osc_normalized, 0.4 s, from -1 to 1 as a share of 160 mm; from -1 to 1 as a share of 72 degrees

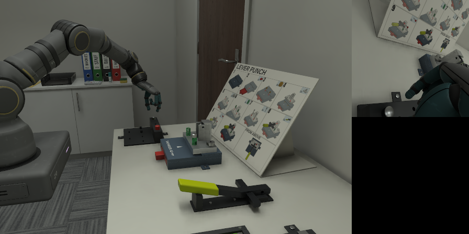R 472 341 92, 0 0 -100, 70 -71 0, 19, tips 13 17 105, 13 62 105, 6 36 62. Base. Camera 365 -678 385, 18 93 -31, 98 -20 -1

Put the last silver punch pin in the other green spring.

[0.008, 0.001, -0.084, 0.000, 0.000, 0.000, 0.52, 0.000, 0.000, 0.000, 0.000, 0.000, 0.000, 0.000, 0.000, 0.000, 0.000, 0.000, 0.000]
